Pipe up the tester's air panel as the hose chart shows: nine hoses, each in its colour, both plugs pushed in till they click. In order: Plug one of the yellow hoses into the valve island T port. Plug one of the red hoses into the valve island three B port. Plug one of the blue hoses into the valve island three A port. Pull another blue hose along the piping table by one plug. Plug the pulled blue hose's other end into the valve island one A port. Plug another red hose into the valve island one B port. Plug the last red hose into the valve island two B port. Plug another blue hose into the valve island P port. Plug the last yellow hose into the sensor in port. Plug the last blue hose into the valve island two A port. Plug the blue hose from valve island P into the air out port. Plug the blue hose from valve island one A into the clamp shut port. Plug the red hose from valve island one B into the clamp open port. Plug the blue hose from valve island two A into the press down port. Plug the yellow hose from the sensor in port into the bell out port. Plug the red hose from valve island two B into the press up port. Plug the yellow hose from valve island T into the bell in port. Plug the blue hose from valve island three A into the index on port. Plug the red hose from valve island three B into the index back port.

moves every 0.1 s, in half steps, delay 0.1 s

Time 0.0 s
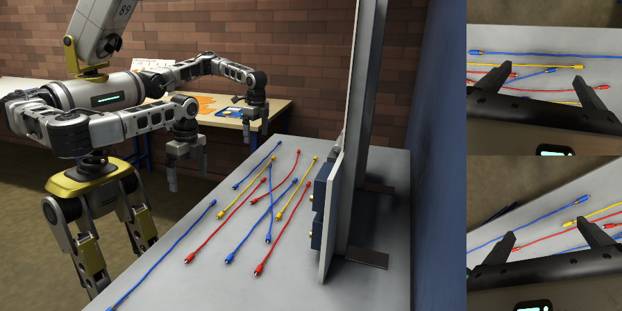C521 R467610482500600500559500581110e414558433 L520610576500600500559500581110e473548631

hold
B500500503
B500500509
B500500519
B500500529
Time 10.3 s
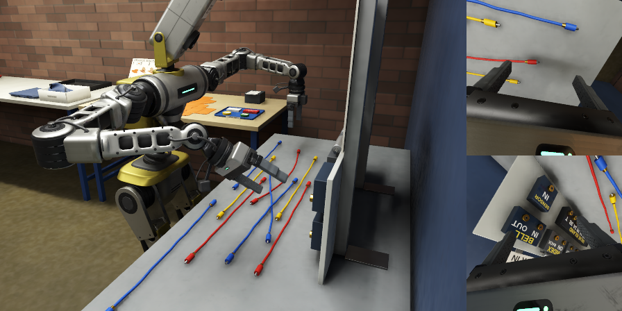C521 R519595442579561498461553575110e404562432 L564610624500600500543500590110e508548669

R391514448537560543500
R394504461533556539500
R397498472528552535500
R405492481523548531500e469474518
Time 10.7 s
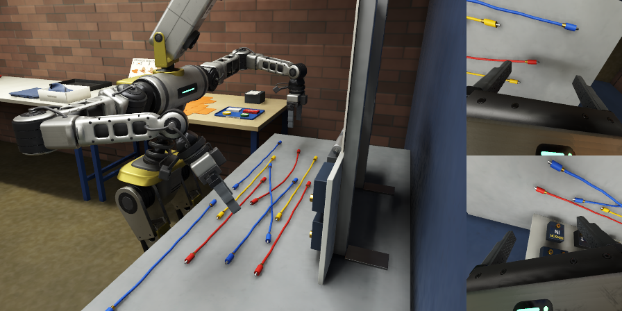C521 R493598430550586489493516598110e392555437 L564610624500600500543500590110e508548669

R413488488520544528500e476472516
R420486494517540526500
R430486498514536523500
R441484501511530520500
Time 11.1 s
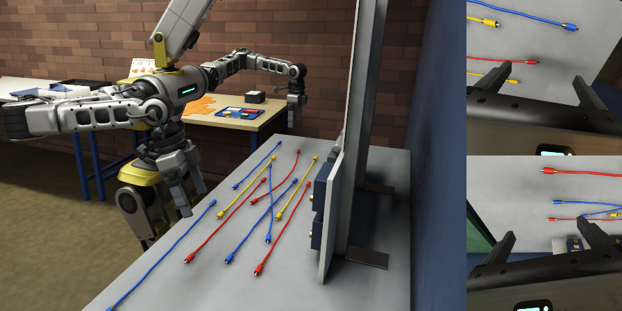C521 R474596428528596490523503597110e387549440 L564610624500600500543500590110e508548669

R451486502510524516500
R459488502508520512500
R469490502506514511500
R479492503503510508500
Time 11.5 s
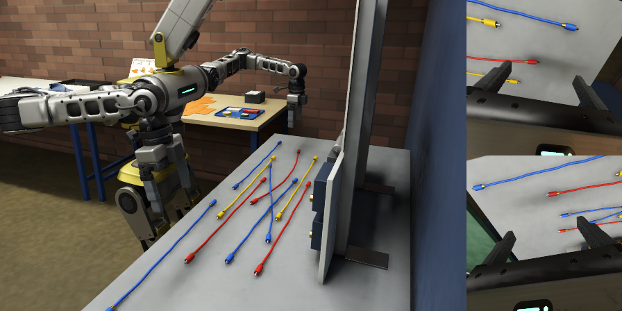C521 R464593429516599493540500592110e384547442 L564610624500600500543500590110e508548669

R490498502
R497500500
hold
hold
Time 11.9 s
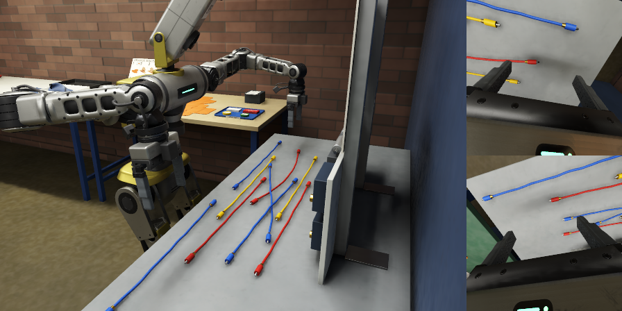C521 R462592429513599494543500590110e384547442 L564610624500600500543500590110e508548669

L493486499500500497460e488486505
L484472500497500495460e476464506
L479460500497500492460
L469446499495500490460
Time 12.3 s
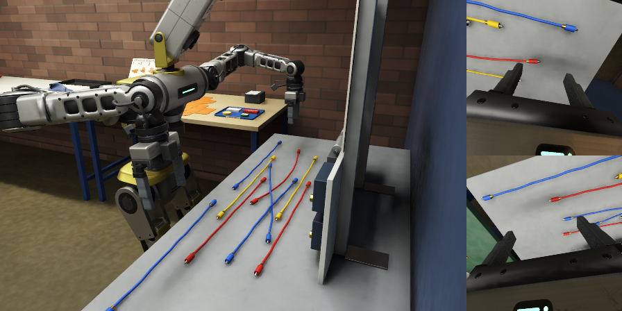C521 R462592429513599494543500590110e384547442 L561605624504600498543500590065e504541670

L460434497495500488463
L462438499495500488500
L472456499494500492500
L487478500
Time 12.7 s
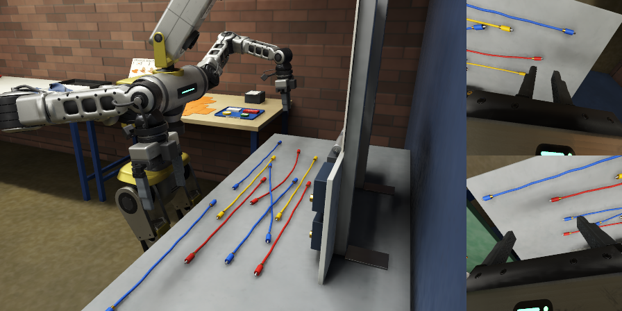C521 R462592429513599494543500591110e384547442 L554593623512599494543500590028e491529671

hold
L500500500
hold
B500500501
B500500508
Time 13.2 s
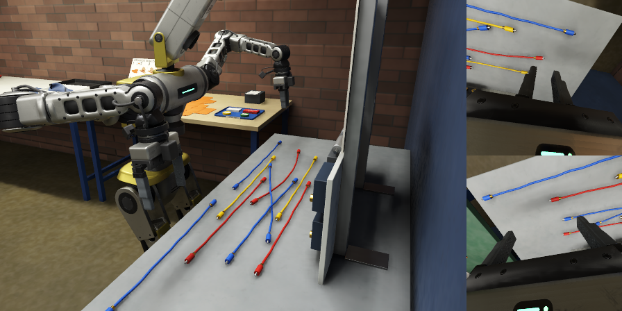C521 R462592429513599494543500591110e384547442 L553592623512599494543500590028e490529671

B500500521
L500500503 B500500537
R502500501 B500500551
L499500502501498498500 B500500562
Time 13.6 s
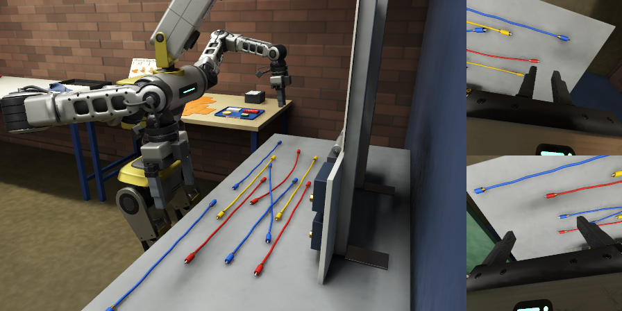C521 R469592430513599495537500593110e391547440 L550592630512599495538500593028e484529674

R502500501 L499500502 B500500568
L499500502500500500500 B500500571
B500500569
B500500563
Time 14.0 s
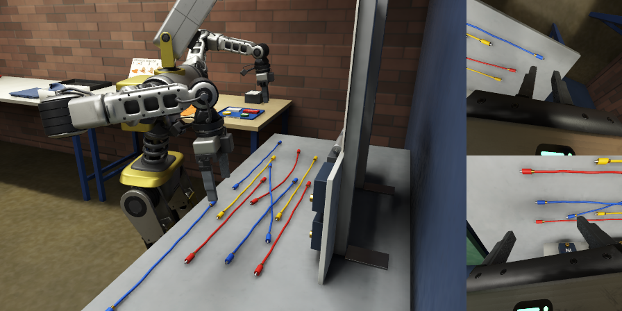C521 R494592440514599497518500598110e415547433 L533592651514599498518500598028e460528680

B500500552
B500500539
L501500498 B500500524
R498500499
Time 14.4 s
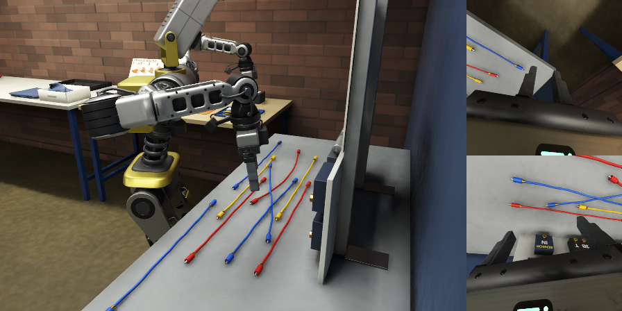C521 R513592450514599499502500600110e436547431 L518592665514599500502500600028e440528683

L503500497
R498500499
hold
hold
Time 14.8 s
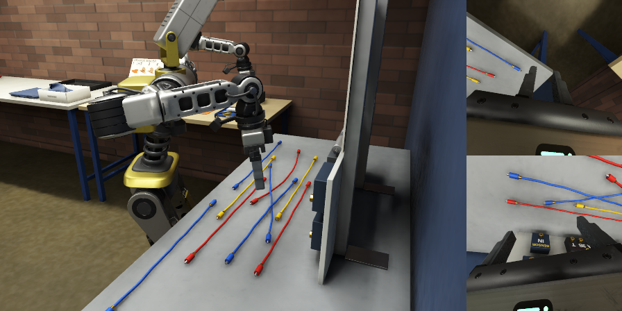C521 R514592451514599500501500600110e437547431 L516592666514599500501500600028e439529683

R513504527501494498460
R527510558503486497460
R538516578502482494460
R543518588504480493460
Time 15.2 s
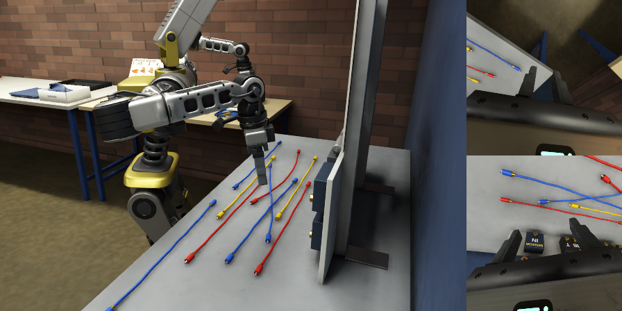C521 R518593459516599502494499600070e446552430 L516592666514599500501500600028e439529683

R547516596505478494467
R549518603505476494500
R550518604505476491500
R549518606505476491500
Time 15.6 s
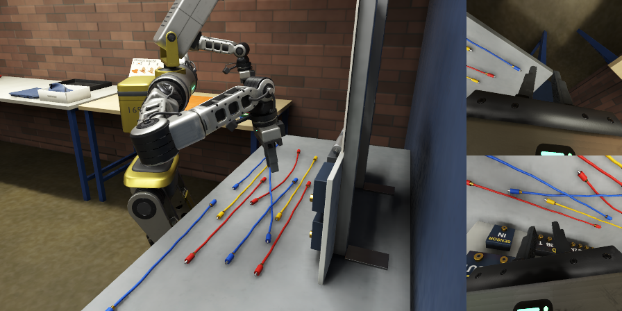C521 R526597477519598507480497598028e461562431 L516592666514599500501500600028e439529683

R549518606504476493500e600552544
R550518604505476494500e593540549
R550518604507476492500
R550518604505476491500
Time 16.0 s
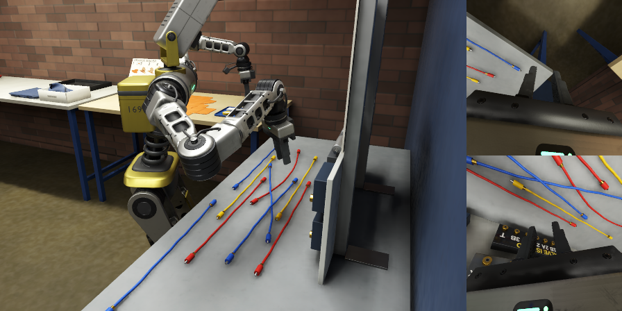C521 R538601502523596515461495592028e487575443 L516592666514599500501500600028e439529683

R547518604505476491500
R547520604505476491500
R549518603507476492500
R550518604505476494500
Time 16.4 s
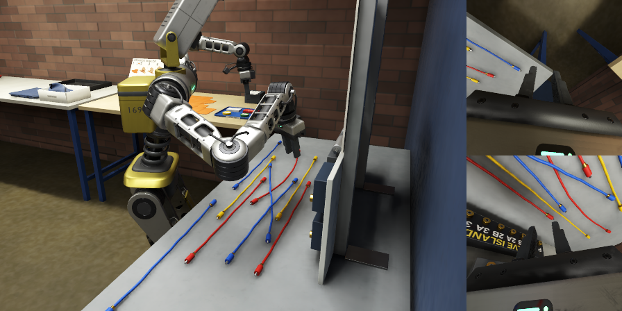C521 R549605525525594523445495583028e502581458 L516592666514599500501500600028e439529683

R550518604504476493500
R547518604505476491500
R547518604505476491500
R549520603507476492500
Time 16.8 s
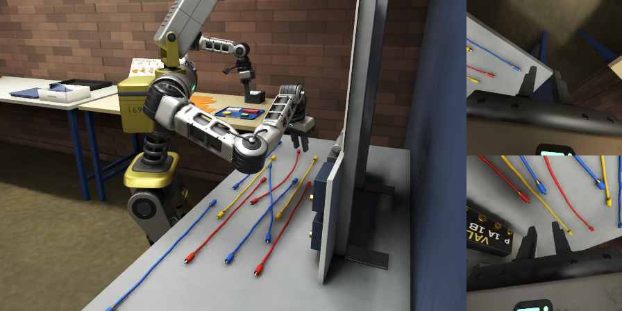C521 R559609547525592530430495572028e512584475 L516592666514599500501500600028e439529683

R550518601507476492500
R548518600505478491500
R547520602505478491500
R547522599507478492500
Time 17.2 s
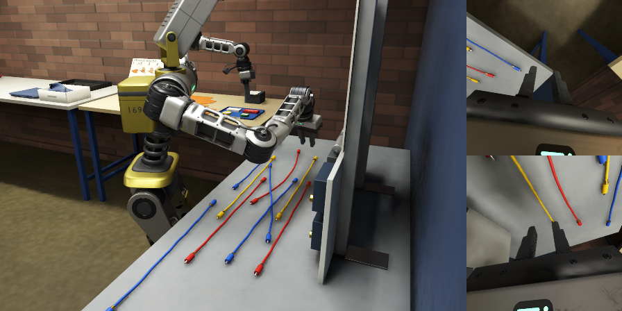C521 R569613570523590537419497558028e518583494 L516592666514599500501500600028e439529683

R545526592507478492500
R540536585504480493500
R535552570504486493500
R528564553504492495500
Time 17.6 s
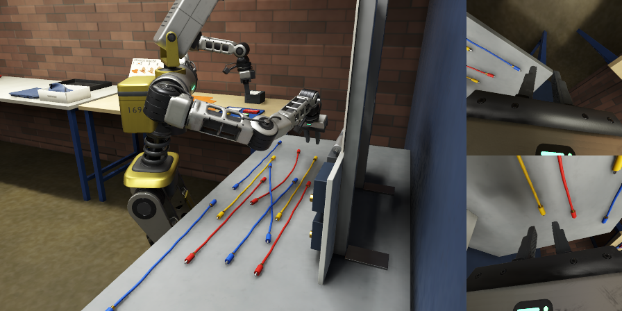C521 R578620589521588543411499545028e519581514 L516592666514599500501500600028e439529683

R519564530
R511552515501500498500
R506530502
hold
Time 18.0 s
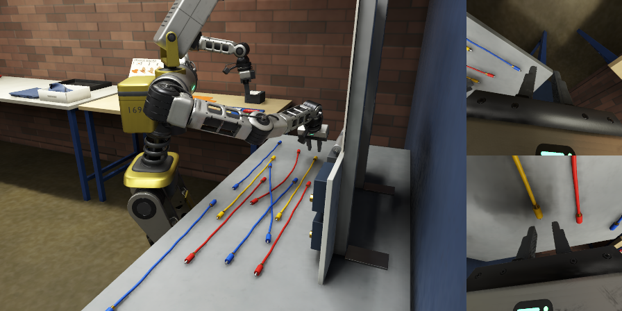C521 R581631596521587545409500542028e517583522 L516592666514599500501500600028e439529683

R501502498
hold
hold
hold
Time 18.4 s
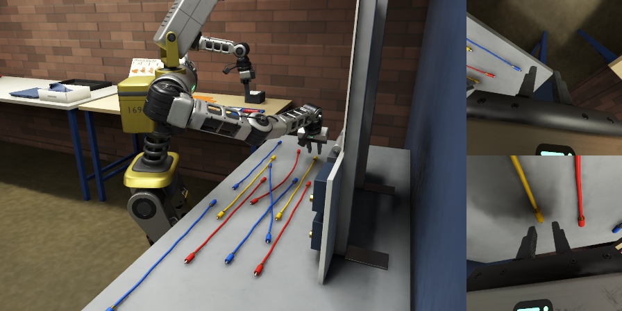C521 R581632596521587545410500543028e516583522 L516592666514599500501500600028e439529683

R501510493500498500500
R503520487
R503526487
R499526492500498500500
R500520494
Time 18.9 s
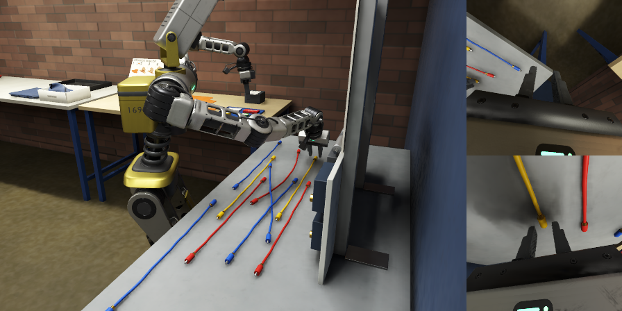C521 R582635594521587545409500542028e516585521 L516592666514599500501500600028e439529683

R501512498
R502506501
R499504502
hold
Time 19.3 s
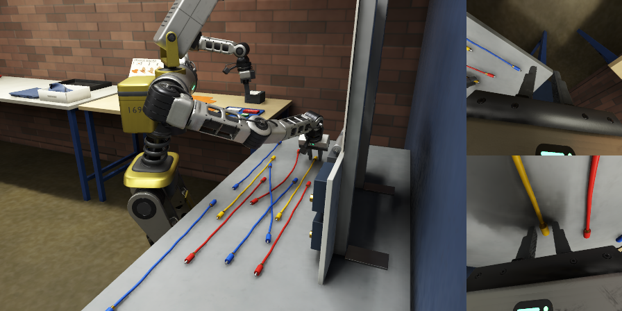C521 R582639593521587545409500541028e515586522 L516592666514599500501500600028e439529683

hold
hold
R500500500500500500472
hold
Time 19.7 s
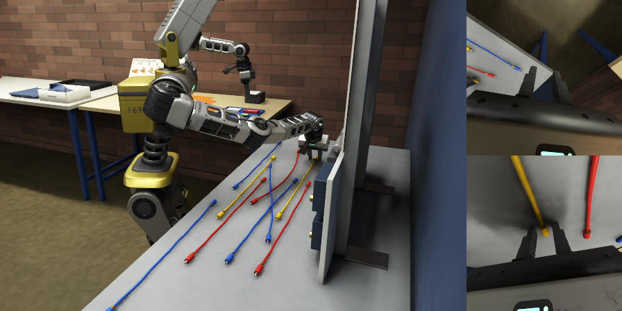C521 R582639593521587545409500541013e515586522 L516592666514599500501500600028e439529683

hold
hold
R498486496500502500500
R496462489500506500500e512490468
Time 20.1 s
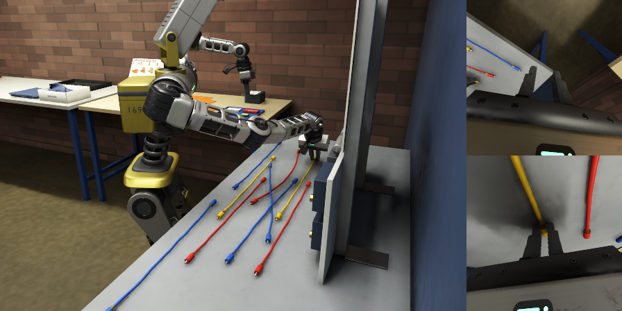C521 R582639593521587545409500541013e515586522 L516592666514599500501500600028e439529683

R491446471500514500500
R482446445502524501500
R473452427502532501500
R472456420499536502500
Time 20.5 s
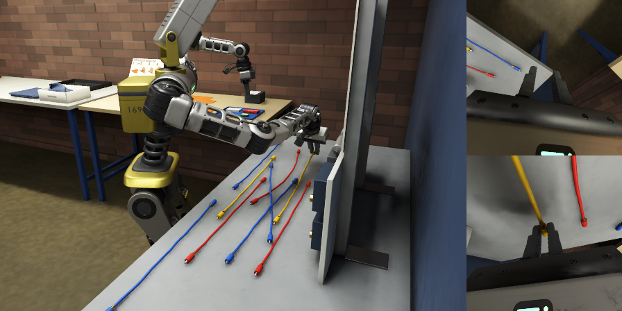C521 R578627583528586542417500556013e517587504 L516592666514599500501500600028e439529683

R470460419499536502500
R470466416499536502500
R470474413502538501500
R468480412502538501500
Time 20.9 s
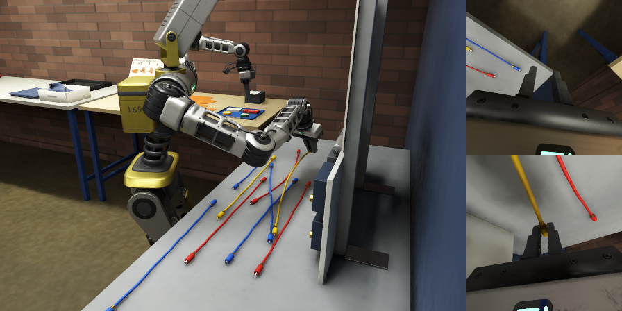C521 R572620567537587534432500574013e515588491 L516592666514599500501500600028e439529683

R467488410499538502500
R466494407499538502500
R465500406499538502500
R465500406500538500500e464502435
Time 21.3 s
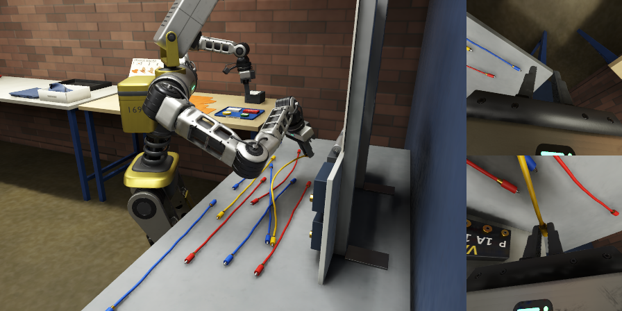C521 R564617545546587521459500591013e507590472 L516592666514599500501500600028e439529683

R465500406500536500500
R465500406499536502500
R463502405499538502500
R463500405499538502500
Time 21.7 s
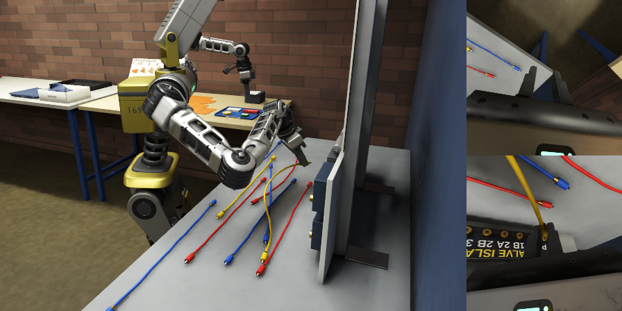C521 R556617525550587508485500599013e498590459 L516592666514599500501500600028e439529683

R465500406499538502500
R464500408500538500500
R462502406500538500500
R461500405499536502500e442472447
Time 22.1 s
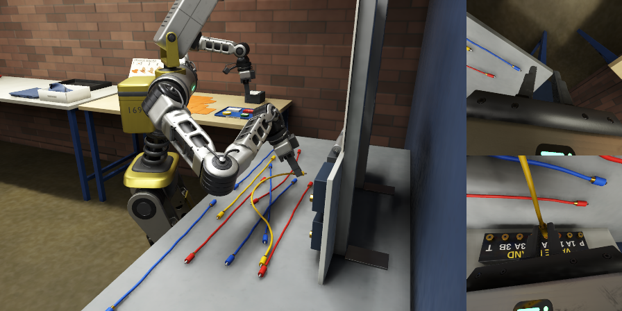C521 R549617508550586496509499600013e490589450 L516592666514599500501500600028e439529683

R464502408499536502500e443466450
R471508409500536500500
R486520419500530500500
R511534438500518500500
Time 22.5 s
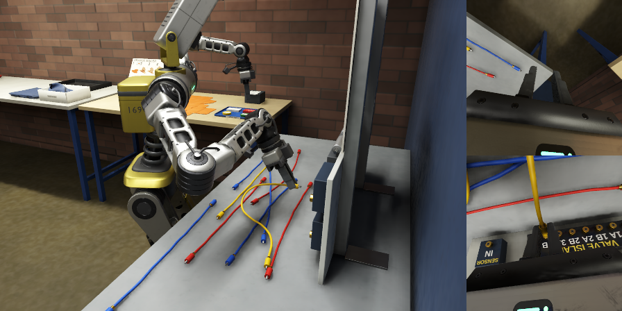C521 R542619486547587482537500593013e475581438 L516592666514599500501500600028e439529683

R528540458499510502500
R532538475
R525528487
R511514496
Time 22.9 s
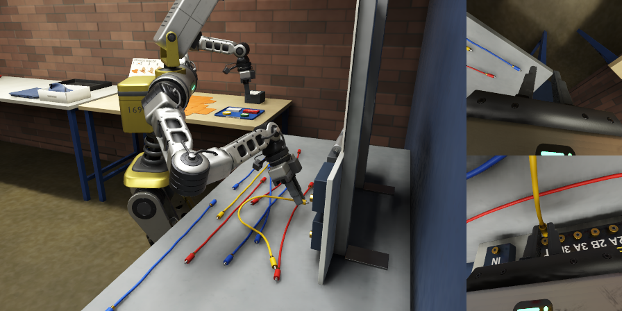C521 R548627480545587479541500591013e474583438 L516592666514599500501500600028e439529683

hold
hold
hold
hold
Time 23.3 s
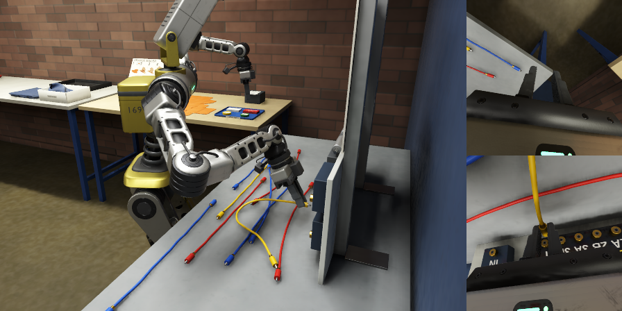C521 R548627480545587479541500591013e474583439 L516592666514599500501500600028e439529683

hold
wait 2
R510498488
R518498479502500501500
R520498477502500504500
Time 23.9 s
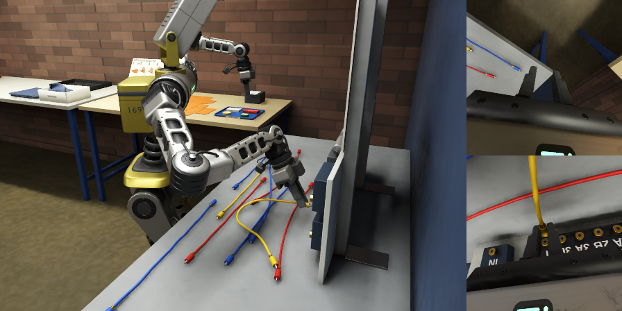C521 R550627478545587480541500591013e474582438 L516592666514599500501500600028e439529683

R517500480
R516500487
R515500492
R514500493
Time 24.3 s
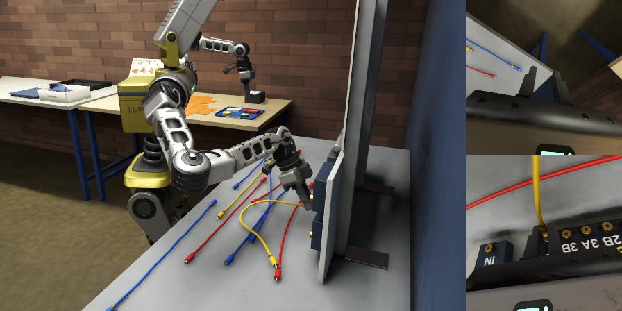C521 R553627475543588480541500591013e475582439 L516592666514599500501500600028e439529683

R515500492
R518500492500500497500
R522500490498502496500
R526500488
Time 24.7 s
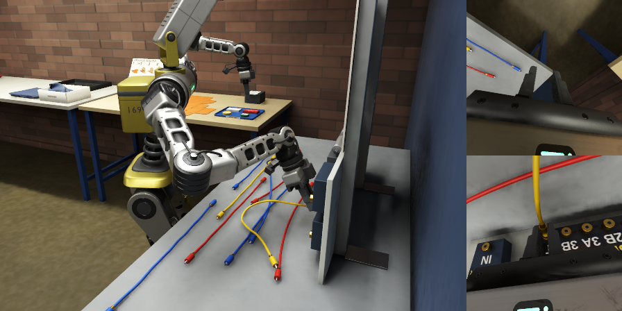C521 R555627474543588480541500591013e475583439 L516592666514599500501500600028e439529683

R530500486498500493500
R523500488
hold
R514500493498500496500
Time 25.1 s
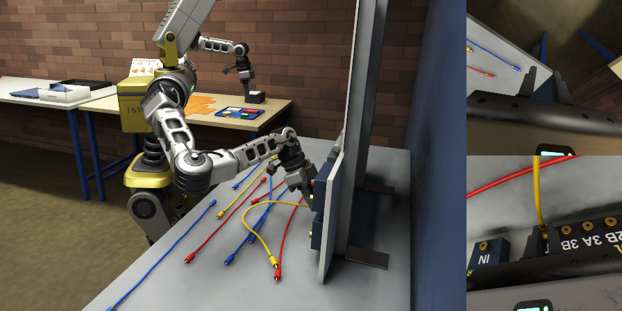C521 R556627473543588480541500591012e476583440 L516592666514599500501500600028e439529683

R504500498500500500500
R500500500
R499500502
hold
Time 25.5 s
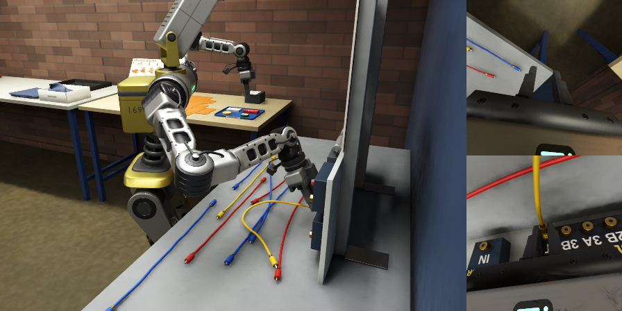C521 R556627473543588480541501591012e476583439 L516592666514599500501500600028e439529683

R499500502
hold
hold
R499500502500500500516
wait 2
